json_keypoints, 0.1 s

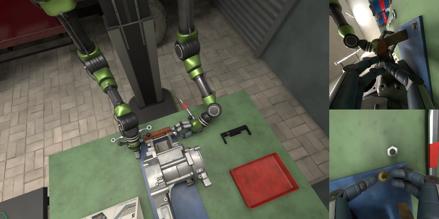R 464 -167 787, -1 0 -100, -99 17 1, 27, tips 0 -23 129, 12 22 130, -12 22 131. L 479 48 865, 0 -100 0, 45 0 -90, 2, tips 0 9 142, 12 -18 148, -12 -3 143. Base. Camera 717 -54 1682, -43 10 -90, 33 94 -5
{"right": {"points": [464.9, -167.5, 907.1, 487.5, -171.4, 786.9, 441.0, -163.5, 787.2], "thumb": [0.0, -22.5, 129.4], "index": [11.5, 21.6, 129.8], "middle": [-11.5, 21.7, 131.0]}, "left": {"points": [478.7, 167.9, 865.2, 483.7, 47.9, 855.3, 473.8, 47.9, 875.2], "thumb": [0.0, 8.7, 142.3], "index": [11.5, -18.4, 148.0], "middle": [-11.5, -2.7, 143.0]}, "base": [0.0, 0.0, 0.000]}

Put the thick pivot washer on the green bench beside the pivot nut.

{"right": {"points": [462.7, -167.8, 917.5, 490.7, -172.6, 797.4, 434.0, -162.8, 797.6], "thumb": [0.0, -26.0, 130.0], "index": [11.5, 31.6, 130.8], "middle": [-11.5, 25.4, 131.0]}, "left": {"points": [475.6, 166.7, 864.9, 479.8, 46.7, 855.2, 470.8, 46.6, 873.1], "thumb": [0.0, -3.9, 135.4], "index": [11.5, 1.5, 140.0], "middle": [-11.5, -7.4, 145.5]}, "base": [0.0, 0.1, 0.000]}
